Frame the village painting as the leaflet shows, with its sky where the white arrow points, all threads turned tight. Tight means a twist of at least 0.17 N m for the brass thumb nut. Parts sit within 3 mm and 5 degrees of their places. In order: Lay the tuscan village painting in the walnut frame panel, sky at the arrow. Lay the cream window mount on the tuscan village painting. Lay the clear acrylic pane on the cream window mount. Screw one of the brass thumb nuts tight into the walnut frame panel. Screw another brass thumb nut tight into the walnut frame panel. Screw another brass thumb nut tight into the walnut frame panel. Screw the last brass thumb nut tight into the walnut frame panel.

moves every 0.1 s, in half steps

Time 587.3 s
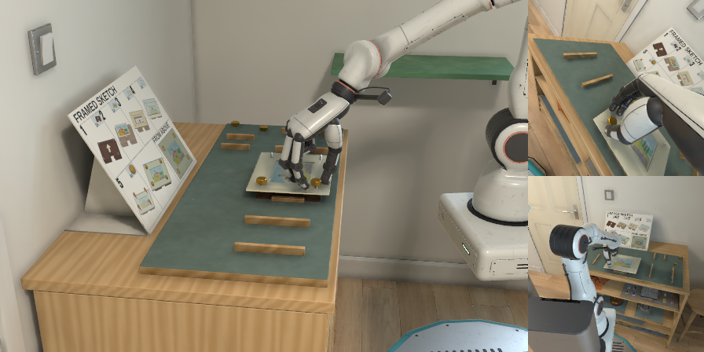C522 R529638593500600500406500466034t521536677i534591677m508592677r485560582l469559574e649527596

R480500465i500502501r500497509l502496506
R467498480t501507498m501501500r500498507l501497507
R462498506t499507498r500501505
R464498528t497507498r500500503l500501504
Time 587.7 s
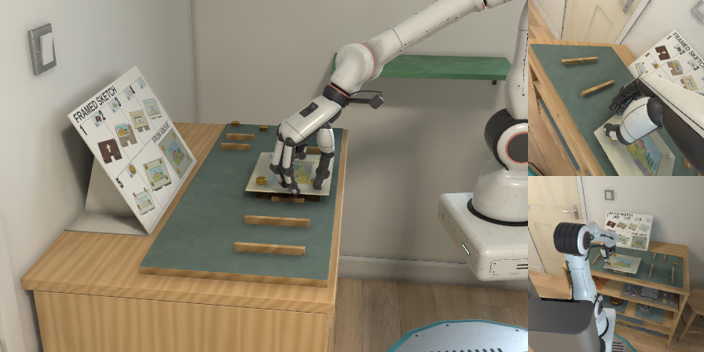C522 R523638588500600500406500466032t527540676i534593678m509593678r485558590l469555582e644526597

R480498545t494504499r500500503l501500502
R497498550t492500500r500499502l501500502
R520500537t493495502r500499502
R535500520t496494502
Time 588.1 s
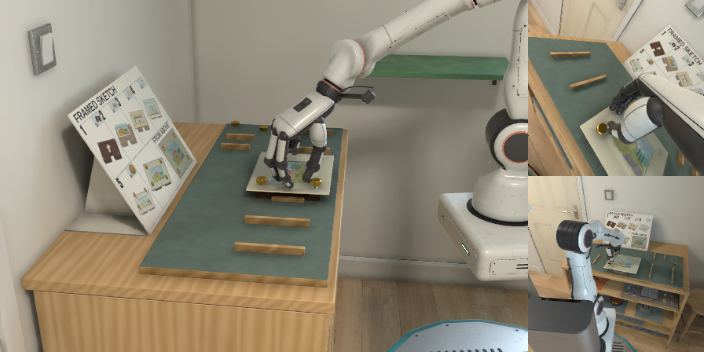C522 R522638597500600500406500466027t519545675i534593678m509593678r486558593l470556585e642526597

R538498494t498495502
R535500474t501496501
R520500459t504497501
R502500454t507499500
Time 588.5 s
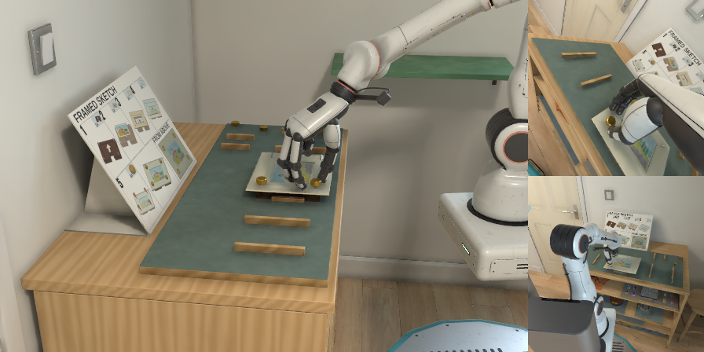C522 R528638594499600500406499466034t514537677i534593678m509593678r486557594l470556585e649527596

R482500461t508503500
R467498480t507508499
R460498504t504510499
R463498526t500511498
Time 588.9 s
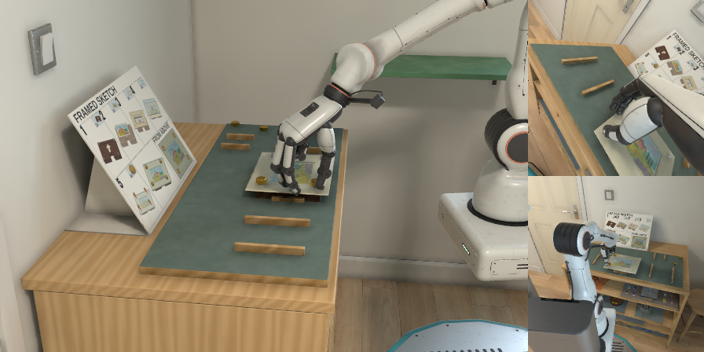C522 R524638588500600500406500466036t527536678i534593678m509593678r486557594l470556585e644526596

R476498543t496509498
R495498552t492503499
R518500541t491496500
R535502520t493492502
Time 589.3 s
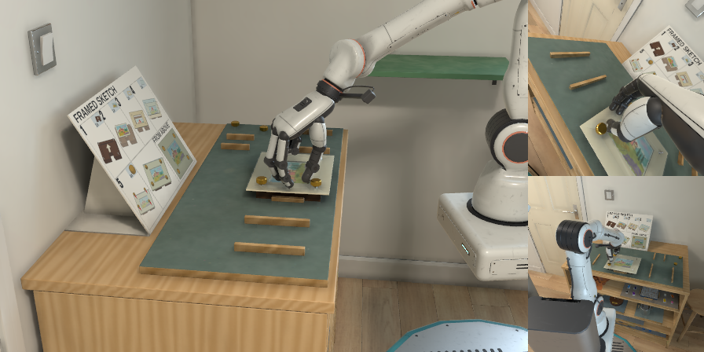C522 R522638597499600500406500466023t522549675i534593678m509593678r486557594l470556585e642526597

R538500494t496491502
R535500474t500491502
R522502457t504492502
R505502452t507496501
